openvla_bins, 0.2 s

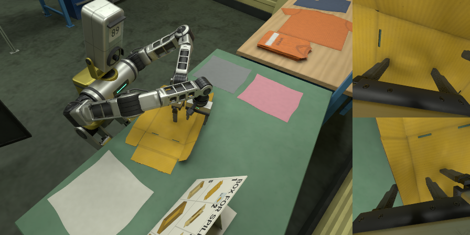R 96 10 961, -5 64 76, -94 -29 19, 74. L 15 -30 1066, -2 65 76, -33 71 -62, 110. Base. Camera 1622, 2 -65 -76

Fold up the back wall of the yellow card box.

128 126 126 128 128 128 145 128 128 128 128 128 128 255 128 128 128
